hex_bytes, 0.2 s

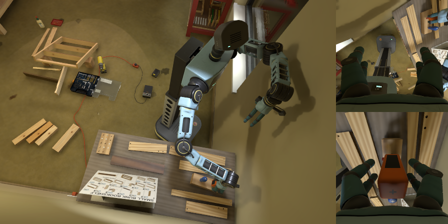R 414 1265 81, -1 100 -2, -29 -2 -96, 69, tips 19 -43 131, 19 42 131, -19 42 131, -19 -42 131. L 517 873 394, 0 100 0, -60 0 -80, 112, tips 19 66 131, 19 -66 131, -19 -66 131, -19 66 131. Base. Camera 1441, 7 91 40, 100 -8 0

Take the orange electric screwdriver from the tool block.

802804852800800800606800800800800800800800800800800800800800800800800800800000800800800800800800800800800800800800800800800
